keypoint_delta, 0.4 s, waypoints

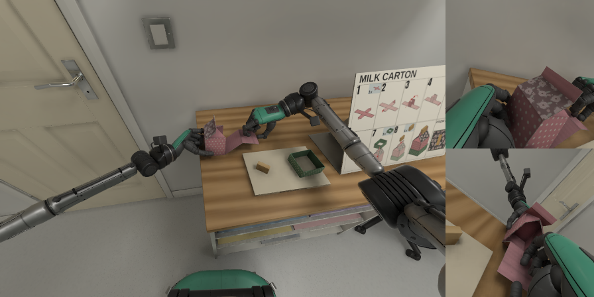R 108 410 422, -34 94 -4, -93 -35 -14, 15, tips 18 26 107, 17 67 108, 6 44 74, -10 40 66, -21 39 60. L -43 418 399, 91 40 12, 6 16 -99, 45, tips 14 -7 124, 15 -91 126, 7 -43 70, -10 -41 62, -21 -40 56. Base. Head -2 41. Camera 449, 0 74 67, 100 0 0

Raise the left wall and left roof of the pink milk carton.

R477486497480494497490494498t499502499i499501500m499500500r500500499l501500498 L500500500500499505501501496t500499500i500501500m500500501r500500500l500500500 B500500500 E499500
